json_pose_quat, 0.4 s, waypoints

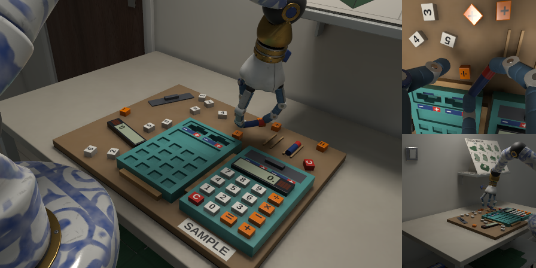R 603 -10 883, 9 18 -98, -46 -86 -20, 55, tips 0 -34 147, 31 18 147, -31 18 147. Base. Camera 17 -328 1252, 66 51 -55, 64 -77 5
{"arm": {"position": [0.603, -0.010, 0.883], "rotation": [0.099, -0.965, 0.242, -0.022], "gripper": 0.055, "thumb": [0.000, -0.034, 0.147], "index": [0.031, 0.018, 0.147], "middle": [-0.031, 0.018, 0.147]}, "base": [0.000, 0.000, 0.000]}

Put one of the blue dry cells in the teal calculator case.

{"arm": {"position": [0.565, 0.044, 0.884], "rotation": [0.083, -0.825, 0.556, -0.066], "gripper": 0.039, "thumb": [0.000, -0.035, 0.146], "index": [0.027, 0.017, 0.146], "middle": [-0.027, 0.016, 0.146]}}
